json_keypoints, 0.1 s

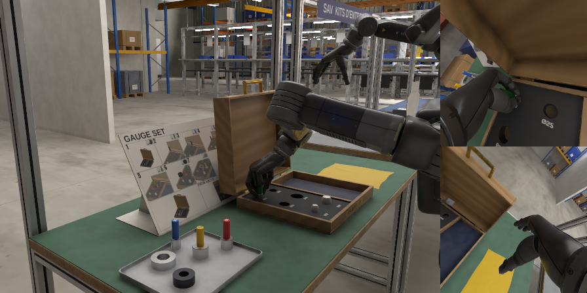R 436 -334 389, 0 0 -100, 100 0 0, 96, tips 15 -12 123, 21 106 124, 4 106 125, -13 107 122, -28 104 102. L 541 29 54, 3 0 -100, -78 -63 -3, 5, tips 18 -38 123, 23 -52 123, 6 -64 126, -10 -43 56, -22 -42 51. Base. Camera 44 1071 473, 51 -83 -23, -85 -53 0
{"right": {"points": [436.6, -334.3, 509.5, 378.3, -334.0, 389.6, 494.3, -333.9, 389.3], "thumb": [14.9, -12.0, 123.1], "index": [21.1, 105.6, 124.2], "middle": [3.9, 106.3, 125.3], "ring": [-12.6, 106.7, 121.6], "little": [-28.2, 104.3, 102.2]}, "left": {"points": [537.0, 28.5, 174.3, 531.2, 20.8, 54.0, 550.9, 36.8, 54.7], "thumb": [17.7, -38.0, 123.3], "index": [22.6, -52.3, 123.5], "middle": [6.4, -64.4, 126.3], "ring": [-9.9, -43.3, 55.8], "little": [-21.8, -41.9, 50.9]}, "base": [0.0, 0.0, 0.000]}

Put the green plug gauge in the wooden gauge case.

{"right": {"points": [436.3, -334.3, 509.3, 378.1, -333.9, 389.4, 494.1, -333.9, 389.2]}, "left": {"points": [536.2, 28.8, 175.0, 529.5, 20.7, 54.7, 550.5, 37.8, 55.4], "thumb": [17.8, -36.4, 123.4], "index": [22.6, -53.8, 123.6], "middle": [6.4, -65.5, 126.3], "ring": [-10.2, -42.6, 55.9], "little": [-21.3, -41.5, 50.9]}, "base": [-0.1, 0.1, 0.000]}
